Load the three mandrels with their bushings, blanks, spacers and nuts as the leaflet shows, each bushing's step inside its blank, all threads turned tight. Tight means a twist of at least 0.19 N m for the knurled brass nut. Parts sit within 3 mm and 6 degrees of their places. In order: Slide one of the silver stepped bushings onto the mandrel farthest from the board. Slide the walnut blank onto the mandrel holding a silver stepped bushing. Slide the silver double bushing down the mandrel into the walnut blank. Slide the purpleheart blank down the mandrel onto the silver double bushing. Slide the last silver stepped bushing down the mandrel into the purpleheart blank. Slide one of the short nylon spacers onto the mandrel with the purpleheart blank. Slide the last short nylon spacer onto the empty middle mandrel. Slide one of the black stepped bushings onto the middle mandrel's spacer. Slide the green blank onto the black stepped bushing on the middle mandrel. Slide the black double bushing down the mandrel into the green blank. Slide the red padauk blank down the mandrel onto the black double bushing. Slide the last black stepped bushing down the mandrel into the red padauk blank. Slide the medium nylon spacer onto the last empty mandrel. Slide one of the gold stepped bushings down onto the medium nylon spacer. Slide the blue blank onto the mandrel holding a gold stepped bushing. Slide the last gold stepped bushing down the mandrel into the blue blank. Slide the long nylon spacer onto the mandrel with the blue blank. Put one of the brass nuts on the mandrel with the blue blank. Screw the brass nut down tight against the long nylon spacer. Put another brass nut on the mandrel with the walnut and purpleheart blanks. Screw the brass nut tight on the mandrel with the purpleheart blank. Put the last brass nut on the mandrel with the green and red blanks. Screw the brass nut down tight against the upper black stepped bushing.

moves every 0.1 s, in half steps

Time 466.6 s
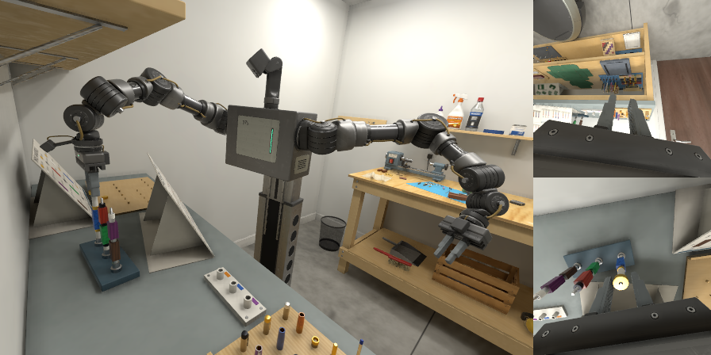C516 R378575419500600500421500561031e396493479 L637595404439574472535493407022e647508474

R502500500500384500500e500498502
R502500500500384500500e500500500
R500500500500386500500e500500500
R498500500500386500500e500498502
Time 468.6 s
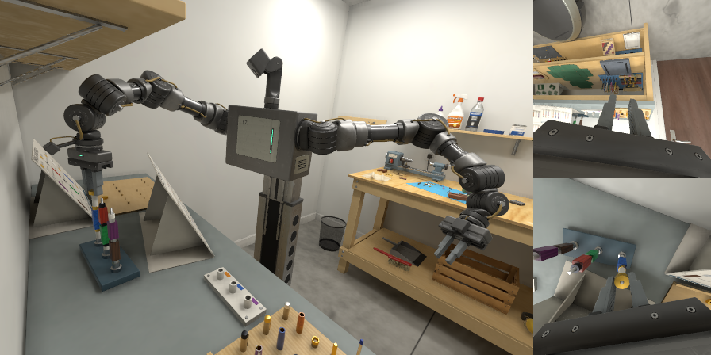C516 R378574419500600500408500539023e395496478 L637596404439574472536493407022e647508474

R498502502500614500500
R498502502500614500500e500498502
R498502502500610500500
R498502502500574500500e500498500
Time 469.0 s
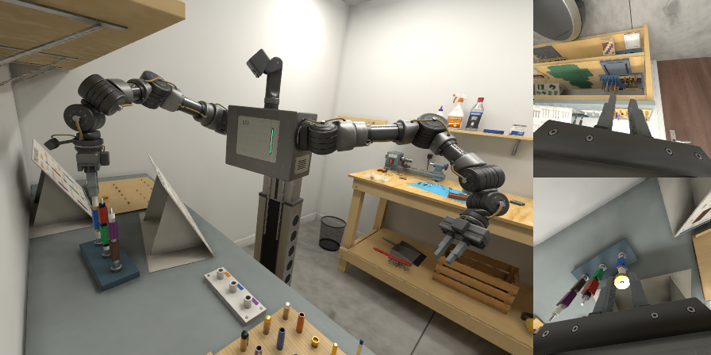C516 R378574419500600500459500591023e395496478 L637595404439574472536493407022e647508474

hold
R500500502500492500500e500502498
hold
R500500502500490500504
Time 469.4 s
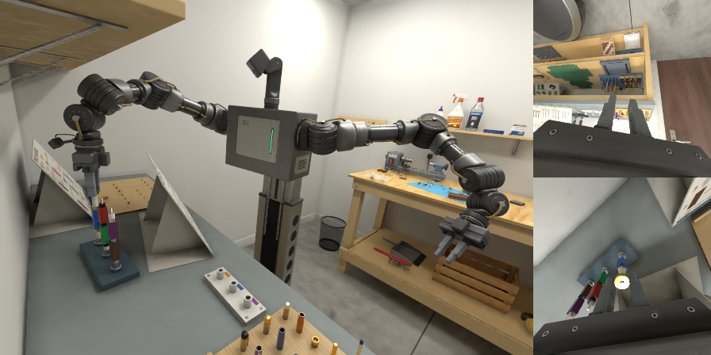C516 R378574419500600500468500595023e395496478 L637596404439574472536493407022e647508474

hold
hold
R500500502500498500510
R500500502500498500508
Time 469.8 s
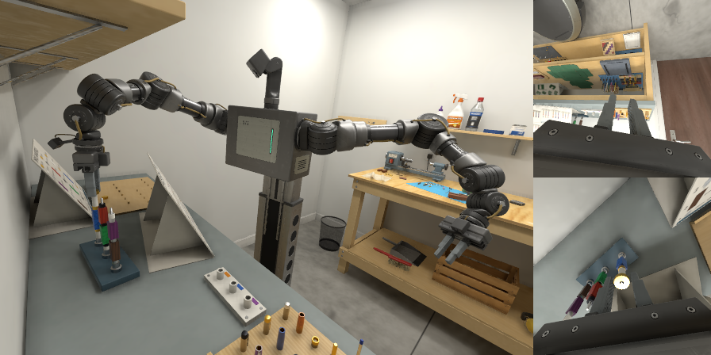C516 R378574419500600500467500594033e395496478 L637595404439574472535493407022e647508474

R500500500500488500500
R500500498500448500500
R500500498500406500500
R500498500500382500500
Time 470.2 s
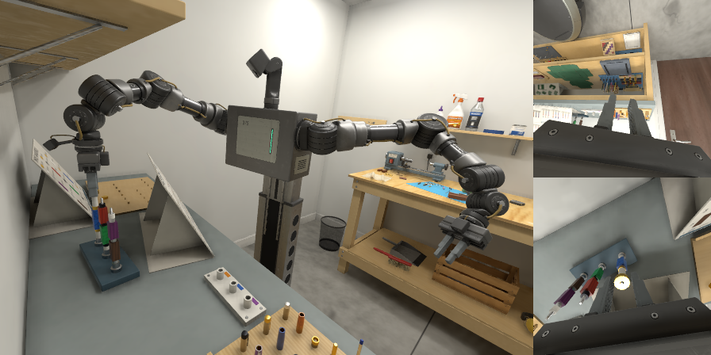C516 R378575419500600500439500579031e396495479 L637595404439574472535493407022e647508474

R500498502500378500500
R498498502500378500500e501490504
R498500502500388500500e498502502
R498502500498426500500
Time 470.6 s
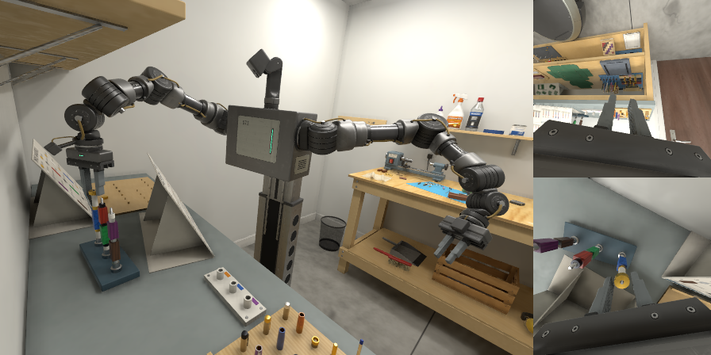C516 R378574419500600500402500520031e396492479 L637595404439574472536493407022e647508474

R500502500
R500500500500494500500
R500498500500500500485
hold
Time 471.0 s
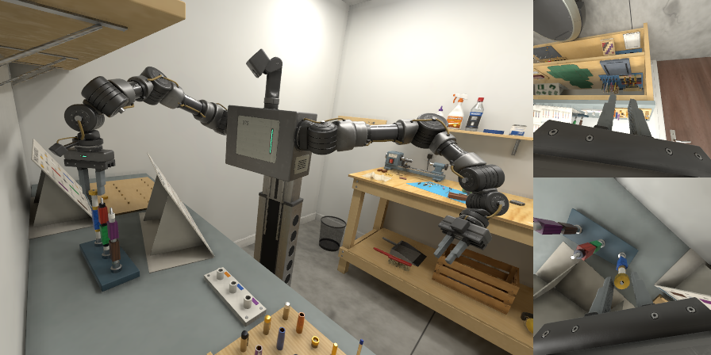C516 R378574419500600500400500497031e396492479 L637595404439574472536493407022e647508474

hold
hold
R500500502500508500500
R500500500500534500500
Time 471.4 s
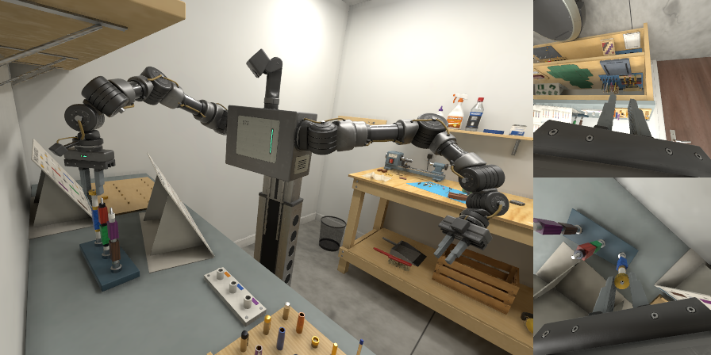C516 R378574419500600500400500498024e396492480 L637595404439574472536493407022e647508474

R500500500500562500500
R500500500500580500500
R500500502500576500500
R500500502500550498500
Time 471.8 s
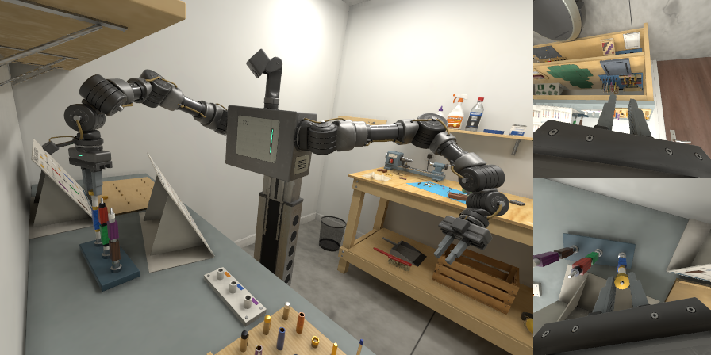C516 R378574419500600500409500542023e395495479 L637595404439574472536493407022e647508474

hold
R500500500500506500500
hold
hold
hold
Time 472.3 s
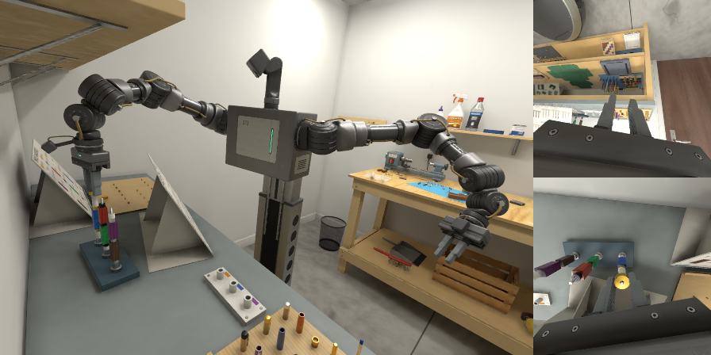C516 R378574419500600500413500550023e395496479 L637595404439574472536493407022e647508474

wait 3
R500500500
hold
hold
R500500500500540500500
R500500500500574500500e503500497
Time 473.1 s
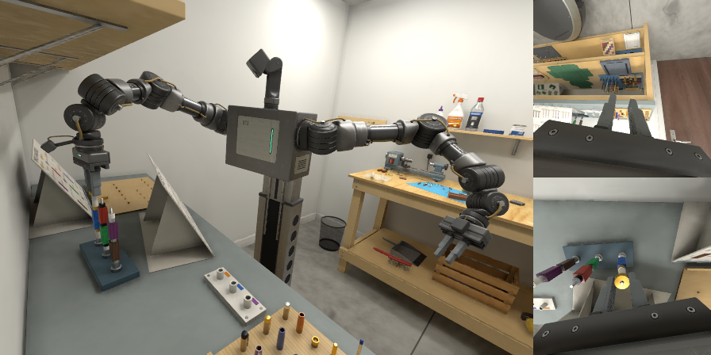C516 R378574419500600500417500556023e395496479 L637595404439574472535493407022e647508474

R500500500500566500500
R500500500500532500500
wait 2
R500500500500502500510
R500500500500502500508
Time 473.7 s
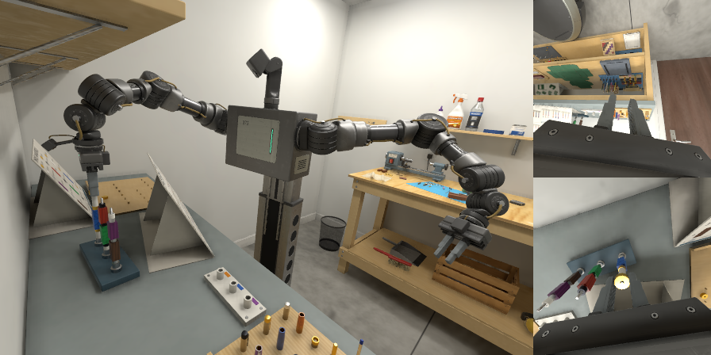C516 R378574419500600500436500577024e395496478 L637595404439574472536493407022e647508474

hold
hold
hold
hold
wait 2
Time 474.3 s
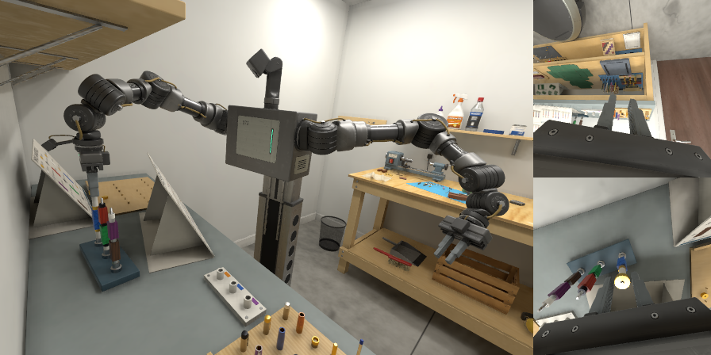C516 R378574419500600500437500577032e395496478 L637595404439574472536493407022e647508474

R500500500500492500500
R500500500500454500500
R500500500500410500500
R500498500500384500500
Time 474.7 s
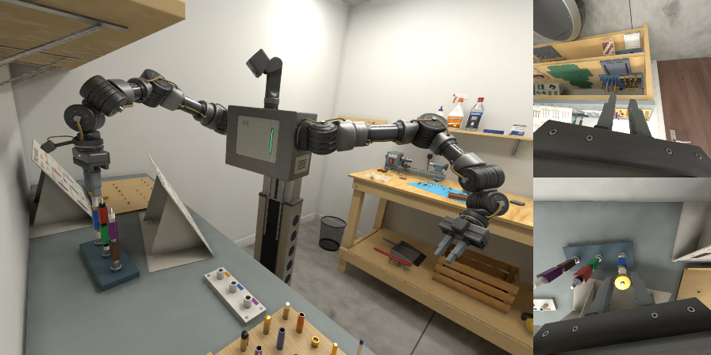C516 R378575418500600500417500556032e396494479 L637595404439574472536493407022e647508474

R500498502500378500500e503486503
R500498502500378500500e500496502
R500502500500384500500
R498502500500422500500e500500500
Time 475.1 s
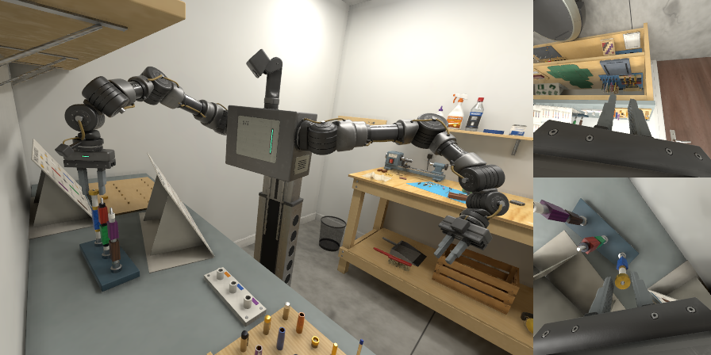C516 R379574419500600500402500479032e396492479 L637595404439574472536493407022e647508474

R500500500500466500500
hold
R500498500500500500484
hold
hold
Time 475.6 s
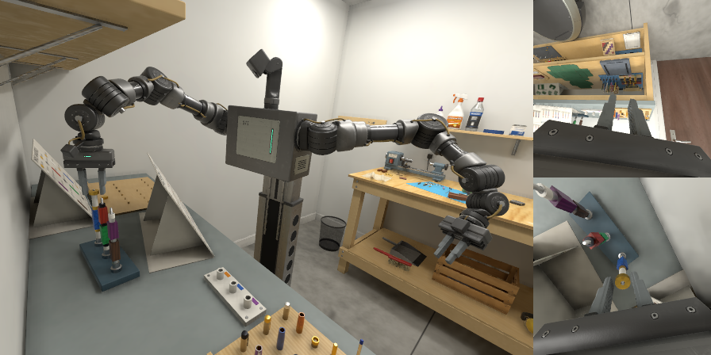C516 R379574419500600500407500464031e397492479 L637595404439574472536493407022e647508474

hold
hold
hold
R500500502500506500500
R500500502500532500500
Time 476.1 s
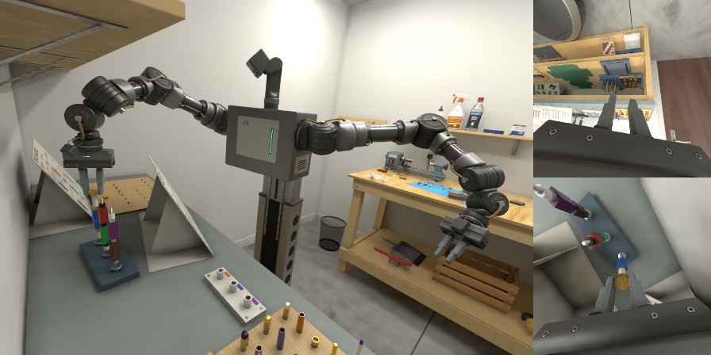C516 R378574418500600500407500464024e397492479 L637595404439574472536493407022e647508474

R500500502500560500500
R500500500500580500500
R500500500500578500500
R502500500500552500500
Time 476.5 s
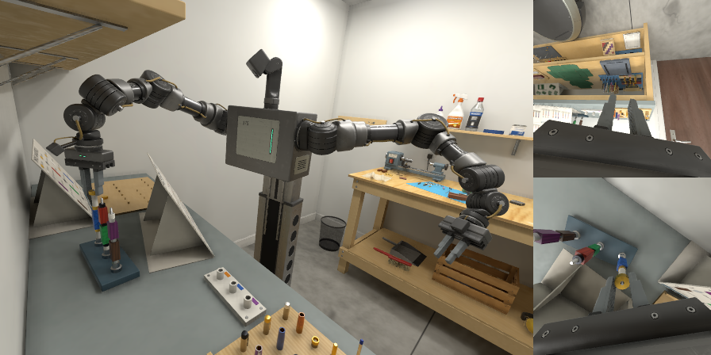C516 R378574418500600500401500512024e396495478 L637595404439574472536493407022e647508474

R502500500500524500500
hold
hold
R502500500500502498514
hold
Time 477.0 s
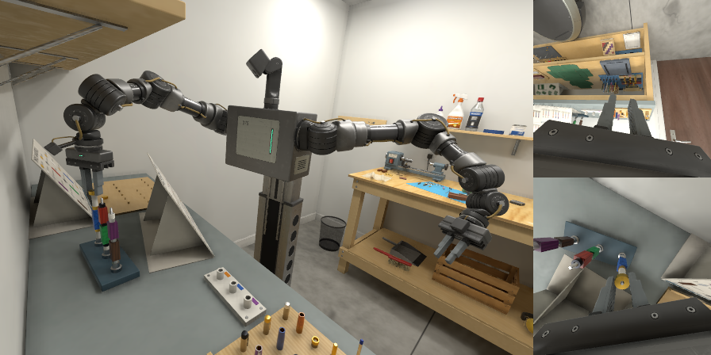C516 R378574418500600500402500518023e396496478 L637595404439574472536493407022e647508474

hold
hold
R498498502
R498484502
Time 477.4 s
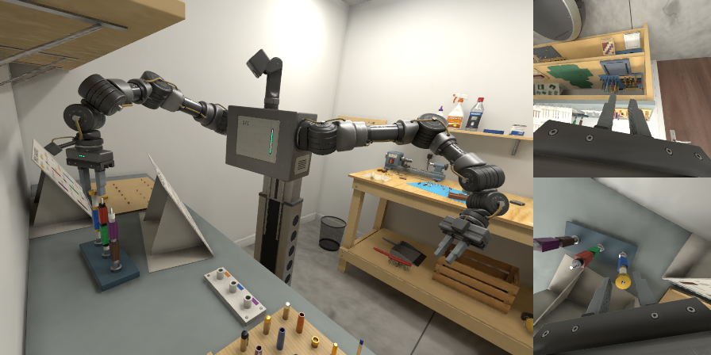C516 R379574419500600500402500518037e396496478 L637595404439574472536493407022e647508474

R499472504e502474509
R503478521e482468527
R504494546500500498500
R502514574502502492500
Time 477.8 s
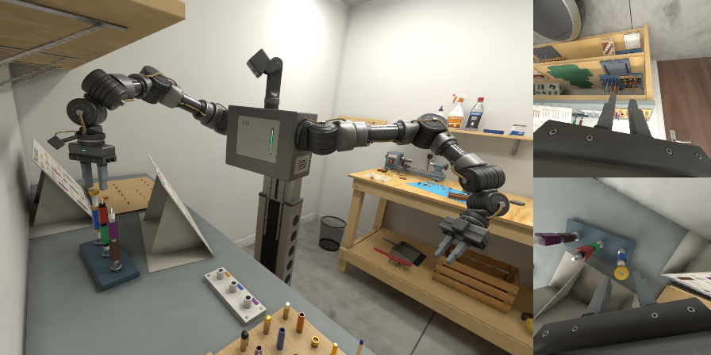C516 R379571421500600500402500518037e392491483 L637596404439574472535493407022e647508474

R497524596503502486500
R489534610504504480500
R485536613505504477500
R479534612506504475500
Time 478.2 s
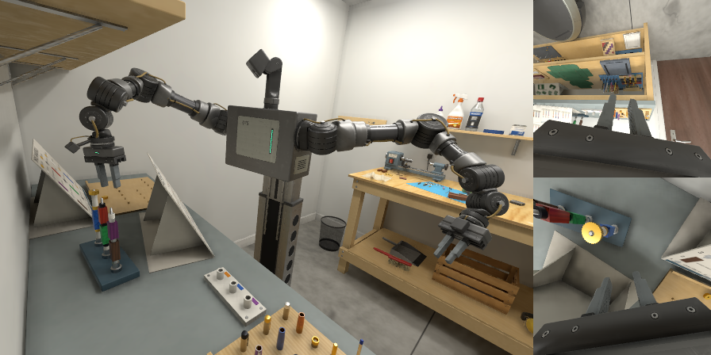C516 R378576442512599502403511521037e375492501 L637595404439574472535493407022e647508474

R471532610506504475500
R463532609504502480500
R455532607503502486500
R446528605501502496500e463508590
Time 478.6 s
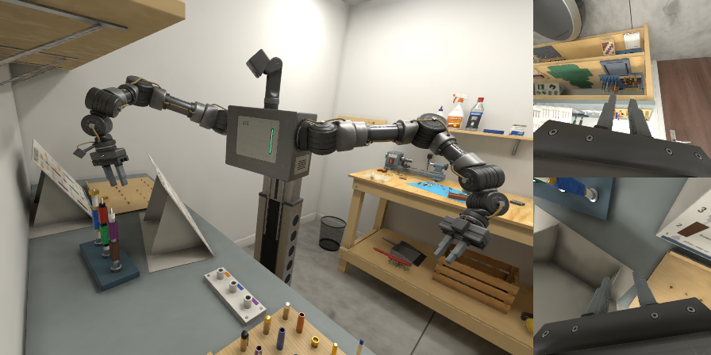C516 R371583463525597504405523523037e363498519 L637595404439574472535493407022e647508474

R440526601501500504500e469506589
R437522598499500514500e475504593
R433522598498498520500e479508594
R431516597495498523500e485502603
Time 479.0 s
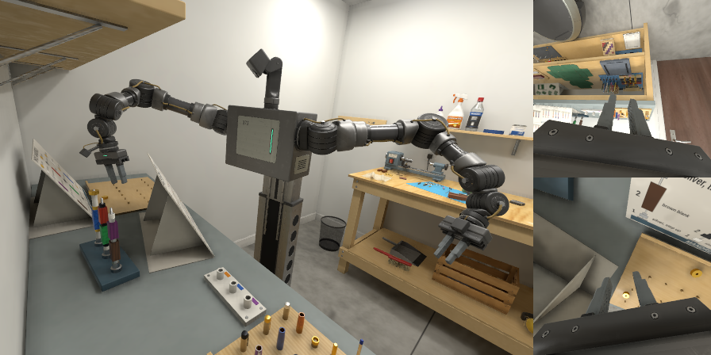C516 R360587480520598504404518523037e358499538 L637595404439574472535493407022e647508474

R430514599496498526500
R432508599497498524500
R439502597498500518500
R456498584497500512500
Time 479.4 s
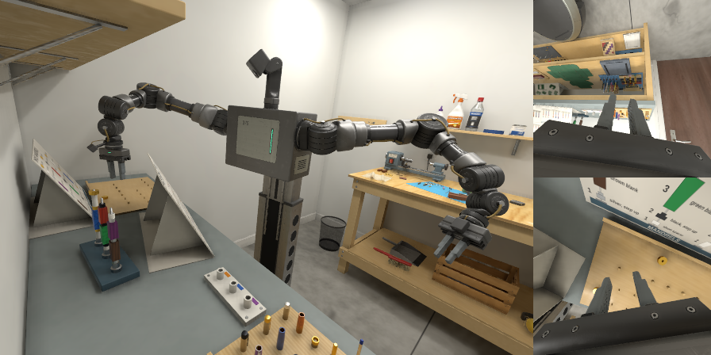C516 R346589502503600501402503521037e356501558 L637595404439574472536493407022e647508474

R472496568
R487496540
R494498519
hold
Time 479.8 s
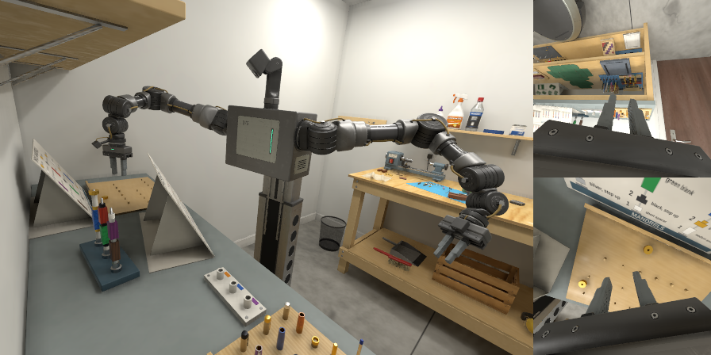C516 R342589511500600499402500521037e357502567 L637595404439574471536493407022e647508474

hold
hold
hold
B500500501
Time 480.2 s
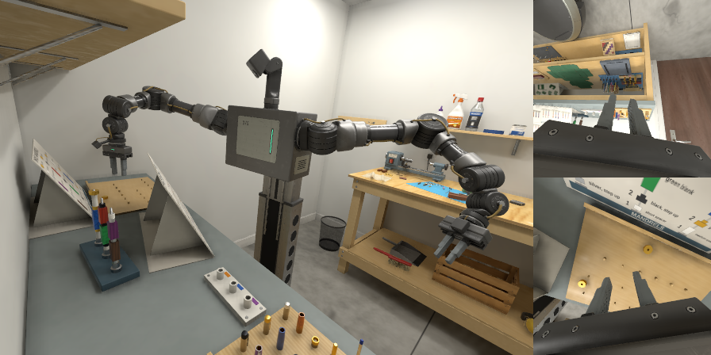C516 R342589511500600500402500521037e357502567 L637595404439574472536493407022e647508474

B500500511
B500500529
R501498496 L503500503 B500500546
B500500552
